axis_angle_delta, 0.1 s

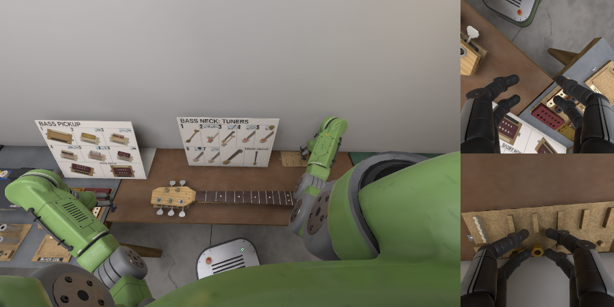R 442 -556 29, 8 -3 -100, 34 94 0, 24, tips 18 -20 147, 18 20 147, -18 20 147, -18 -18 146. L 386 410 135, 0 0 -100, -39 92 0, 55, tips 19 36 147, 18 -36 147, -18 -36 147, -18 35 147. Base. Head -16 57. Camera 100 -20 789, 52 -15 -84, -28 -96 0

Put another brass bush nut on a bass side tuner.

right position: -0.1 0.0 -0.2; rotation: 0.76 0.63 -0.12 0.1; gripper: 2.4; thumb: 0.0 -0.1 0.0; index: 0.0 0.0 0.0; middle: 0.0 0.0 0.0; ring: 0.0 -0.3 0.1
left position: 0.0 0.0 0.0; gripper: 5.5; index: 0.0 0.0 0.0; middle: 0.0 0.0 0.0; ring: 0.0 0.0 0.0
base: 0.0 0.0 0.0
